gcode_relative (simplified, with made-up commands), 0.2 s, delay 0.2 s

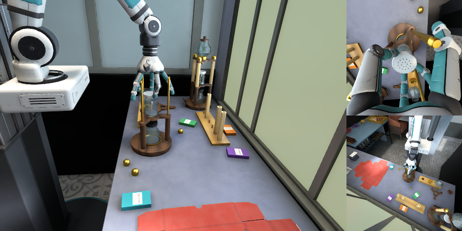R 425 46 254, -1 -7 -100, -39 92 -6, 55, tips 0 -34 146, 89 -29 145, 21 29 146, -21 29 146, -89 -29 145. Base. Camera 349 -737 531, 20 88 -43, 98 -20 4

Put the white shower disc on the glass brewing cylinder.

G91 G1 X1.4 Y-1.7 Z-2.8 A0.0 B0.0 C0.0 S39.9
